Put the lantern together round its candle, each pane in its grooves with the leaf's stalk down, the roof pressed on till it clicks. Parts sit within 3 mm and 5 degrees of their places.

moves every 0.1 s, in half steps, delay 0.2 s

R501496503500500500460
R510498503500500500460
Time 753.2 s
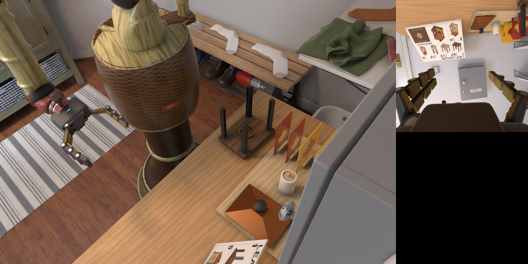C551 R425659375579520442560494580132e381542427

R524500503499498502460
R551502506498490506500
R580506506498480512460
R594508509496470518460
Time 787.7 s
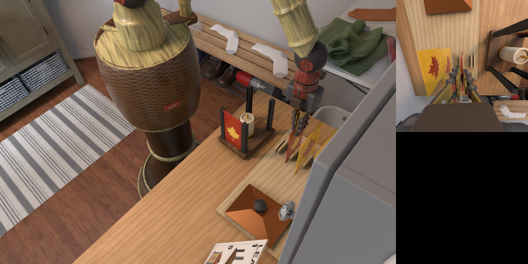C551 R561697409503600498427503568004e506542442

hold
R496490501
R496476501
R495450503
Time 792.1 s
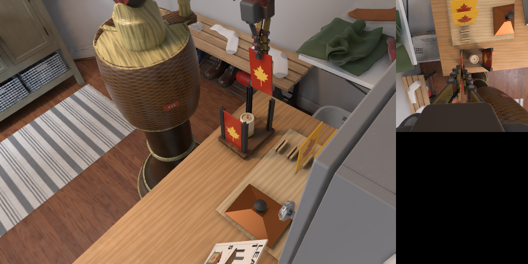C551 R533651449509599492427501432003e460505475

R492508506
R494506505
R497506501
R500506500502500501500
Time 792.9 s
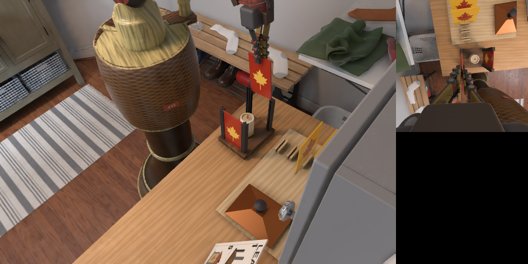C551 R533655449508599493427501432003e464506474

hold
hold
R504504495505500506500
R510516488510500509500
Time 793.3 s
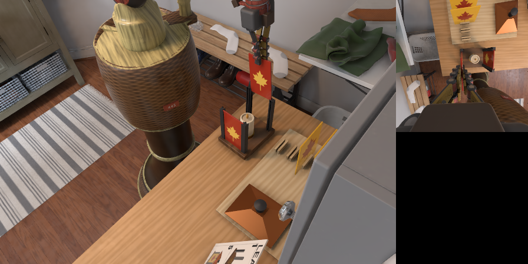C551 R533656449508599493427501432003e464507474

R513528485513500512500
R511536487510500509500
R504548493505500504500
R498562499
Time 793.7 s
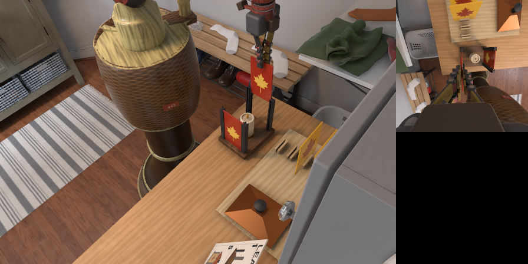C551 R535658447503600498427501432003e471509470

R495584503
R497598501
R497598501
R500582500
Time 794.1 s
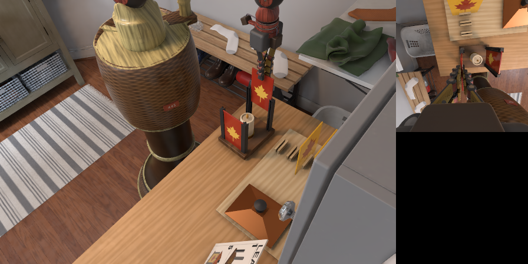C551 R536672446500600501427501432003e482516465

R497558501
R497534501
R497516501
R497508501
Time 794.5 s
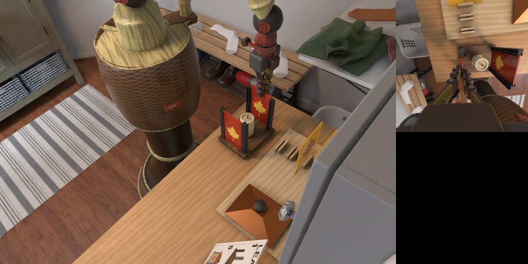C551 R536690446500600501427501432003e494527461

hold
hold
R497500501500500500518
hold
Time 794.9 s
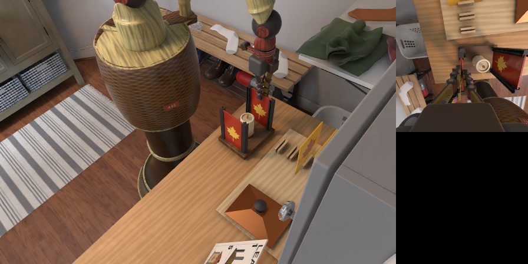C551 R536692446500600501427501432003e495528460

hold
hold
hold
hold
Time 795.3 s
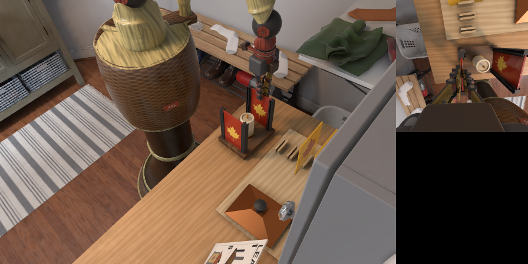C551 R536693446500600501427501432005e495528460

hold
hold
R497488501
R498474499
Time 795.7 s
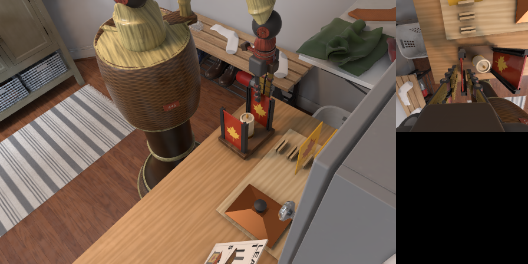C551 R536693446500600501427501432024e495528460

R506458489499496497500
R516444469499486497500
R527444454495472494500
R531458449492460491500
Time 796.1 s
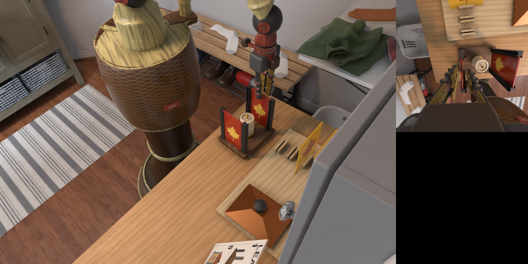C551 R537689445501600501427501431024e493526461

R530474453489450488500
R528480457487446488500
R526482458486446491500
R523482459485446493500
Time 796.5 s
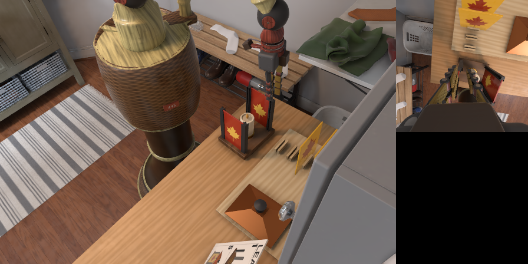C551 R544680434508600497452501412024e488522459

R523484459487446496500
R524486457488446498500
R526488458489446503500
R526488458490444505500
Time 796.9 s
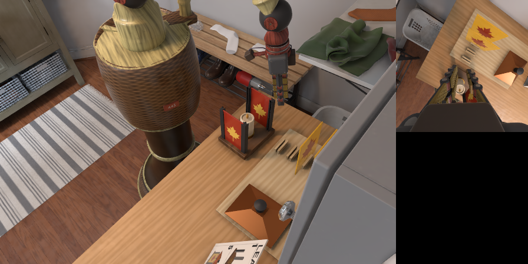C551 R549678426514599492488494401024e487522457

R526490458491444508500
R524492457494446511500
R524496457496446513500
R524498457498446514500
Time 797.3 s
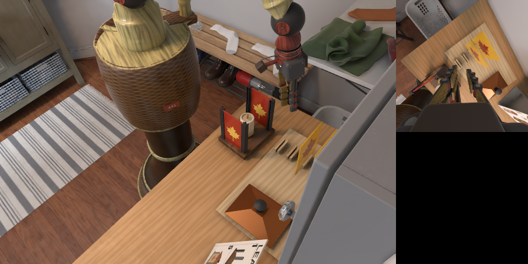C551 R554676418514599492523489403024e490523453

R525502455500448515500
R531504449502450513500
R531512447503460509500
R531522449503476505500
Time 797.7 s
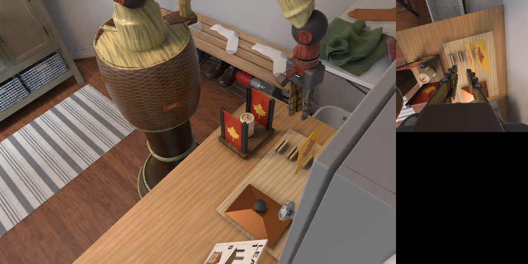C551 R560676409506600495558492419024e496528447

R523526461499490502500
R510524480
R499514496
hold
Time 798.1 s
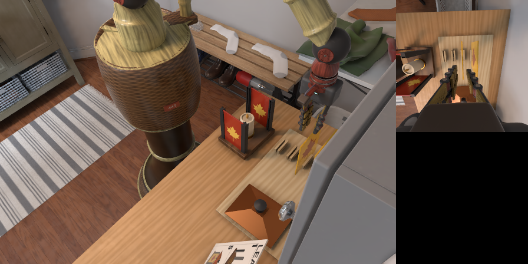C551 R567682398501600498573498432024e503537440

hold
hold
hold
hold
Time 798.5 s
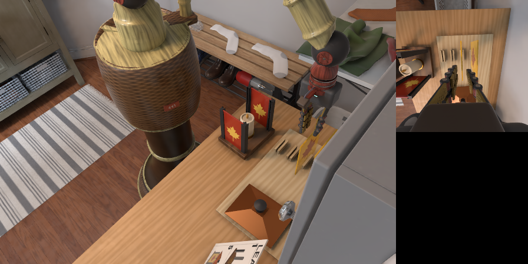C551 R567683398502600497573497432024e504538439

R497498501
hold
hold
R497508501
R497522501501500498500
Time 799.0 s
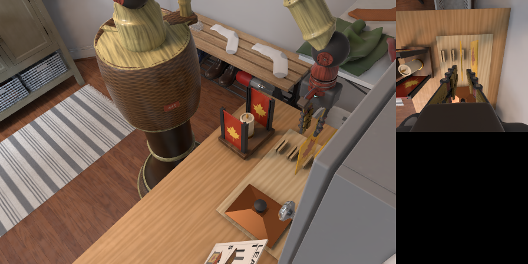C551 R567683398502600497573497432024e504538439

R497540501
R500548500501500498500
R497544501
R497532501
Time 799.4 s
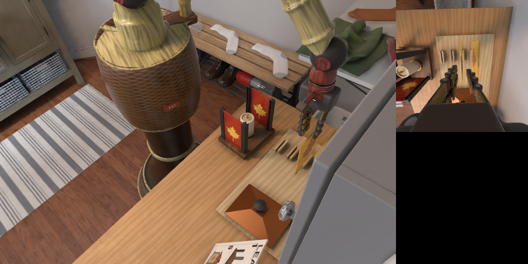C551 R567688398502600497573497432024e506541438

R498516499
R497508501
R497500501
R497498501
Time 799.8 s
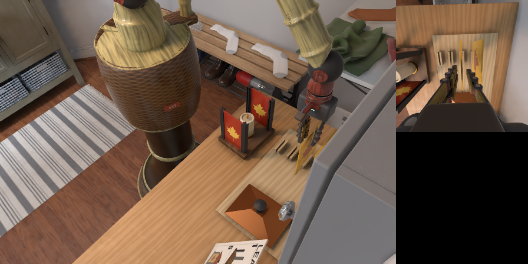C551 R567696398502600498573497432024e508546436

hold
hold
R497496501500500500476
hold
hold
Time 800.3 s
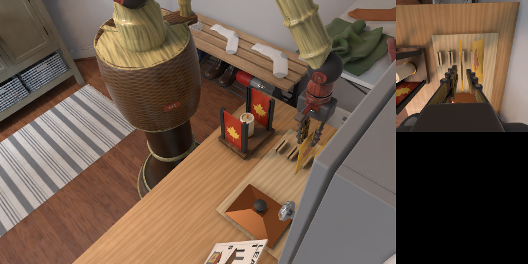C551 R567697398503600498573496432024e509547436

hold
hold
hold
hold
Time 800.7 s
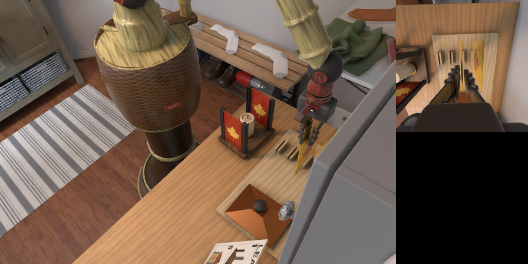C551 R567697398502600498573497432005e509547436

hold
hold
hold
R496488501
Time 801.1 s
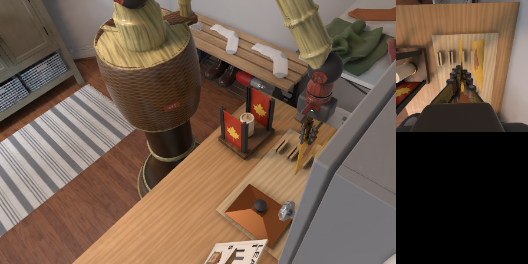C551 R567697398502600498573497432003e509547436

R496476501
R495452503
R492424504501500498500
R484402510497500495500
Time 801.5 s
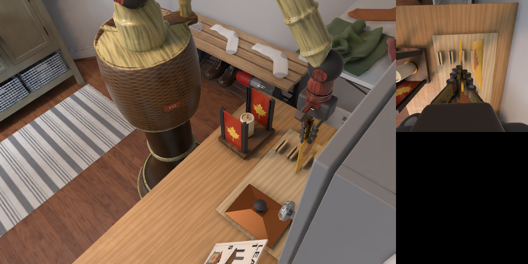C551 R567694398503600497573496432003e508545436

R474392517495502488500
R460396527490502480500
R447408534486502472500
R437422541484502472500
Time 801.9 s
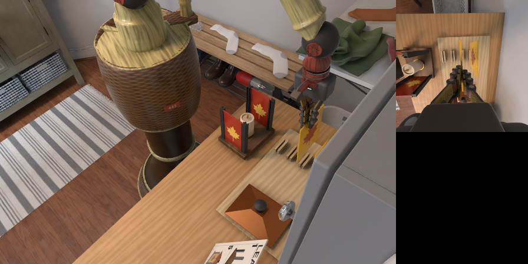C551 R564676400509599494572490432003e499532442

R429430547485504474500
R423436551490504484500
R415442555497504495500
R413446556506504506500
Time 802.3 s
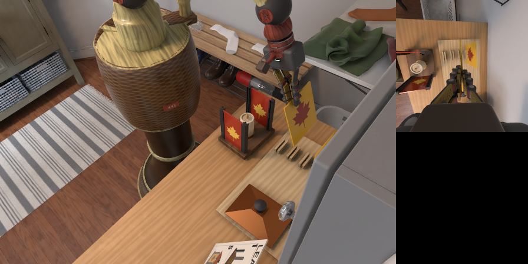C551 R553662407526595484567470433003e478516456

R410452558516502516500
R410458558524502522500
R410464560529500526500
R410468560528500526500
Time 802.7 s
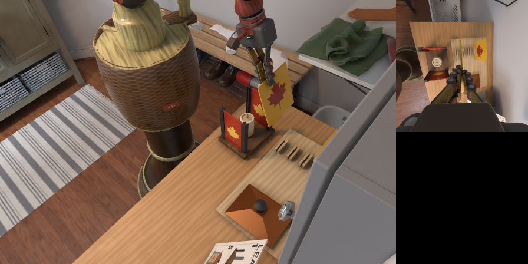C551 R536651419525596485566472430003e460507467

R408472559522500522500
R418484554516500516500
R436504543
R458518527
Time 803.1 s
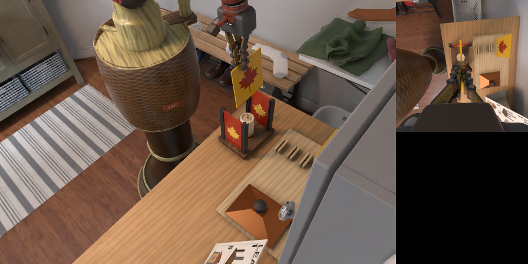C551 R516645432509600503568496427003e450502473

R479522512
R492516504
hold
hold
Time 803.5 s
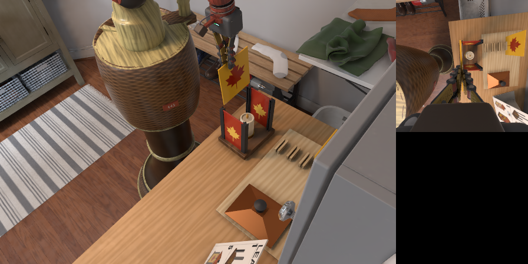C551 R509649437506600506568500427003e447502475

hold
hold
hold
hold
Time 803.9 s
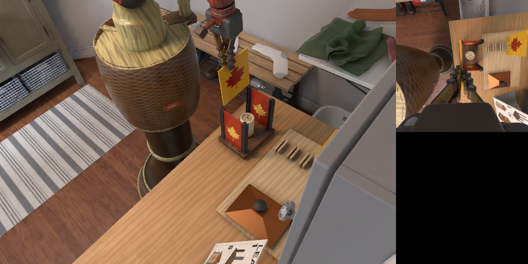C551 R509649437506600506568500427003e448502474

hold
hold
hold
hold
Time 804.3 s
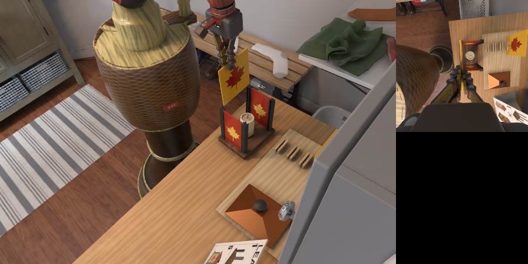C551 R509649437506600506568500427003e448502474

R497500501
R497506501502500501500
R497510501
R497510501
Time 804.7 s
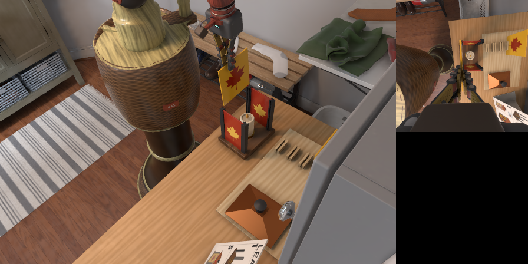C551 R509649437506600506568500427003e448502474

R497508503
R497508503
R496508501
R494508498
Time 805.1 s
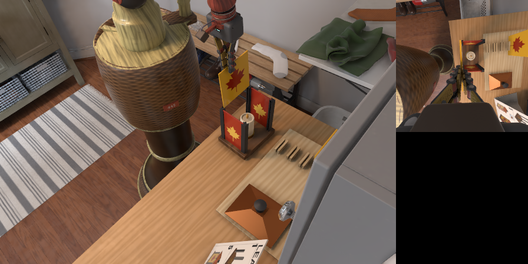C551 R509652438506600507569501427003e450503473

R493506496
R494506498
R496506501
R499506504
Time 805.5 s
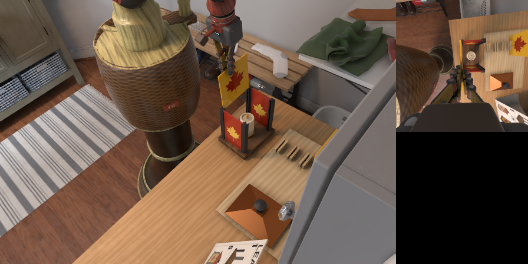C551 R508654437506600507568501427003e451504471

R499504504
R499502502499498502500
hold
hold
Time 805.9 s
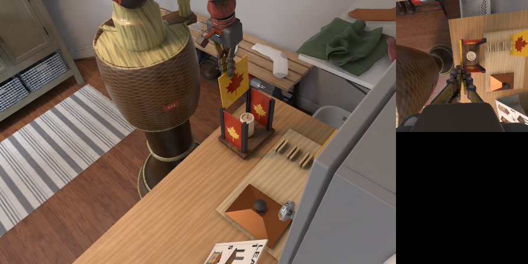C551 R508656437506600507568501427003e453504471

hold
R500504506497500503500
R507514511494500506500
R508526513491500508500
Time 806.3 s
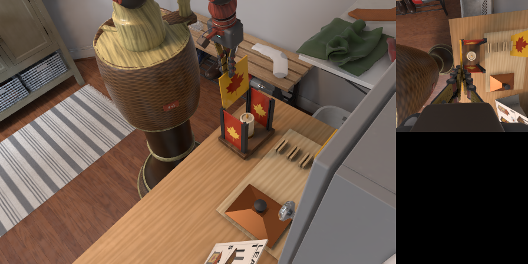C551 R509656437505600507569501428003e453505470

R508534509492500506500
R502548507
R499562504
R497584501
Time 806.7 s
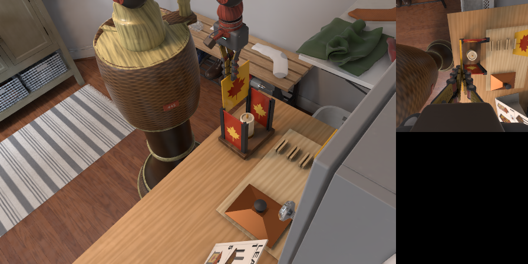C551 R511663439499600501569501428003e460507469

R497598501
R497596501
R497580501
R497556501
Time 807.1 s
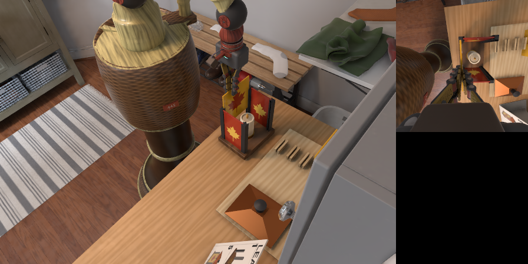C551 R511681440499600502569502428003e473515461

R497534501
R497518501
R497508501
hold
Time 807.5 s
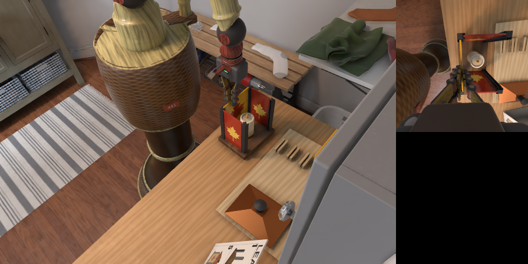C551 R511692440500600501569501427003e482524456

hold
R498496499500500500500
hold
hold
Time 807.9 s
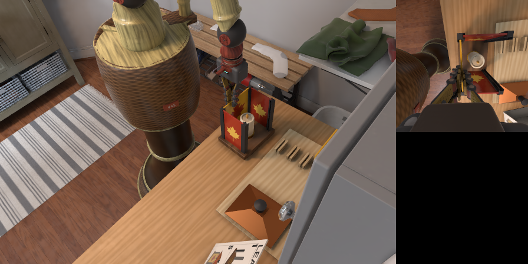C551 R511693440499600501569501427003e483524455

hold
R497496501
hold
hold
hold
R497496501500500500518
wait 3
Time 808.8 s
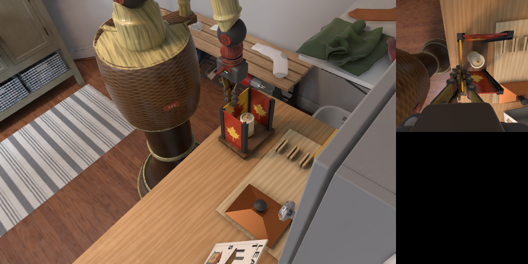C551 R511693440499600501569501427003e483524455

hold
R496498501
hold
hold
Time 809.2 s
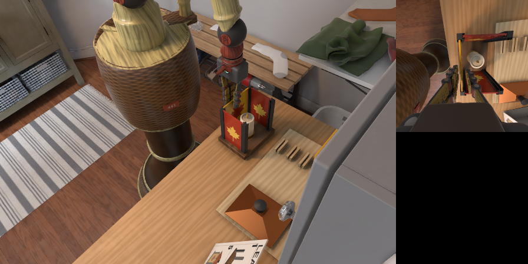C551 R511692440499600501569501427023e483524456

R497494501
R497486501
R501472496501500498500
R517456485
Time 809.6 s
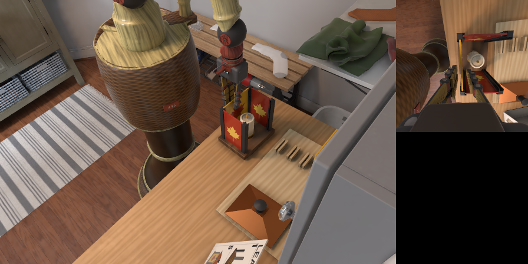C551 R511692440499600501569501427024e483524456

R542446467498500493500
R567452448490500484500
R583464436484498476500
R591472432479496472500
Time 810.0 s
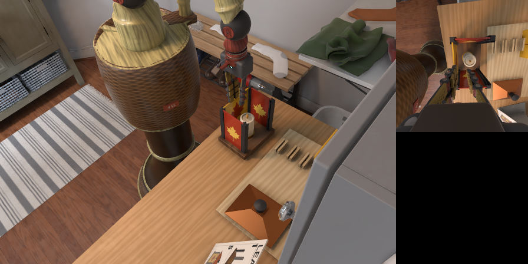C551 R517684435503600500569498427024e479520457

R591474430479496472500
R591476430484498478500
R592478428490498486500
R592484428499498497500
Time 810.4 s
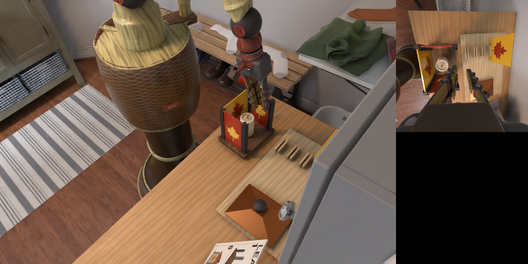C551 R535679421520597487568477431024e478519456

R592490428505496510500
R590496428510496520500
R589502432513496525500
R583506436514498523500
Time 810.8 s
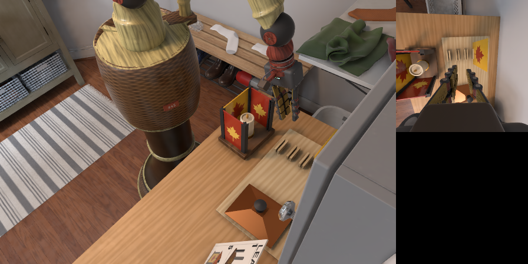C551 R554677406519598488570479432024e487524450

R578508441512498516500
R559516454506500508500
R539522468
R519524485
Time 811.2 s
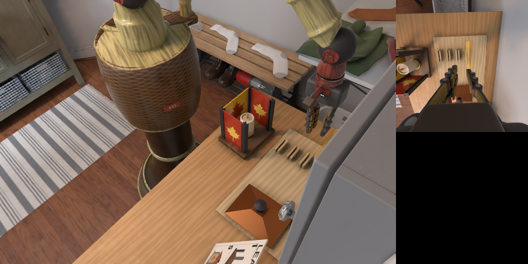C551 R572679392503600498573496432024e503537438

R506516494
R498508499
hold
hold
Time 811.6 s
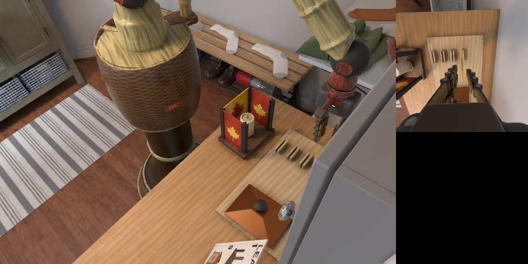C551 R576684389503600498573497432024e508544435

hold
hold
R499508502
R499520502499498502500
R499536502
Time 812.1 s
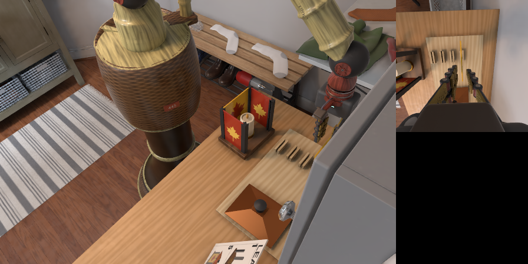C551 R576684389503600498573496432024e508545434

R500542500
R497542501
R497530501
R497516501
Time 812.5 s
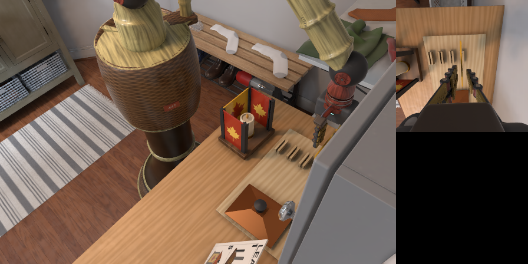C551 R577692389502600498573497432024e511550433

R497508501
hold
hold
hold
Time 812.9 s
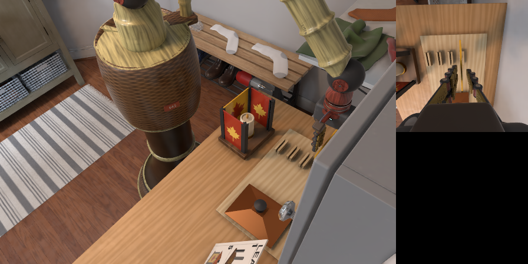C551 R577696389502600498573497432024e512553432

R496496501500500500476
hold
hold
R497496501
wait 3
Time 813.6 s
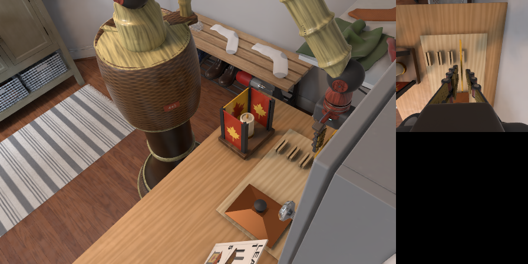C551 R577696389502600498573497432016e512553432

hold
hold
hold
R497494501
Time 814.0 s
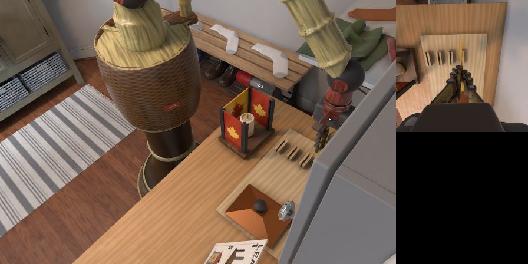C551 R577696389502600498573497432003e512553432

R497482501
R495466503
R492438504
R489414507499500497500
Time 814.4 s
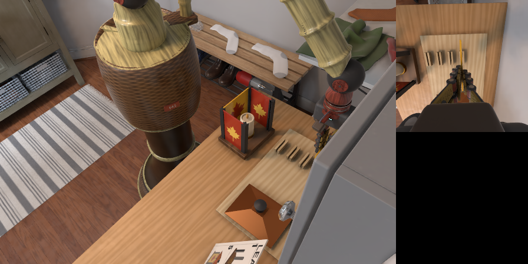C551 R577696389502600498573497432003e512552432

R479396512496500492500
R466394521492502485500
R449404528487502475500
R434416536484504472500
